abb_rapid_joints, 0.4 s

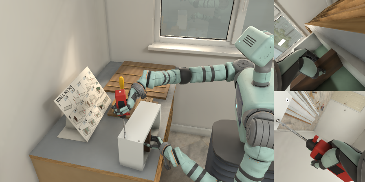R joints 92 9 -46 62 72 -45 -60, 623 213 351, 88 32 -35, -36 93 -6, 11, tips 15 23 105, 18 52 100, 4 41 90. L joints 9 15 -17 111 55 -34 -105, 517 96 77, 98 -3 -17, 3 100 0, 11, tips 12 -27 104, 18 -51 105, 6 -51 105. Torso joints 241. Base. Camera 331 929 912, 22 -82 -52, -97 -25 -2
T_ROB_R: MoveAbsJ [91.8,9.4,-46.2,62.4,72.5,-45.2,-59.8], vmax, fine, tool0;
T_ROB_R: g_MoveTo 10.8;
T_ROB_R: Set_thumb [15.0,23.0,105.3];
T_ROB_R: Set_index [17.8,51.8,99.9];
T_ROB_R: Set_middle [4.0,41.0,89.7];
T_ROB_L: MoveAbsJ [8.9,14.9,-17.1,111.3,54.7,-33.8,-105.3], vmax, fine, tool0;
T_ROB_L: g_MoveTo 11.3;
T_ROB_L: Set_thumb [11.8,-27.4,104.1];
T_ROB_L: Set_index [17.7,-51.3,105.1];
T_ROB_L: Set_middle [6.0,-51.4,104.6];
Set_torso [241.1];
Set_base [0.0,0.0,0.0];

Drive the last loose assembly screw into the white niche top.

T_ROB_R: MoveAbsJ [91.9,9.2,-46.2,61.7,72.9,-45.1,-60.4], vmax, fine, tool0;
T_ROB_R: g_MoveTo 0.3;
T_ROB_R: Set_thumb [17.8,56.8,93.3];
T_ROB_R: Set_index [16.9,31.8,90.9];
T_ROB_R: Set_middle [4.9,27.5,77.2];
T_ROB_L: MoveAbsJ [8.5,14.6,-17.1,111.1,54.3,-33.6,-105.4], vmax, fine, tool0;
T_ROB_L: g_MoveTo 0.4;
T_ROB_L: Set_thumb [22.7,-70.4,74.1];
T_ROB_L: Set_index [16.5,-29.1,95.0];
T_ROB_L: Set_middle [3.8,-31.2,92.5];
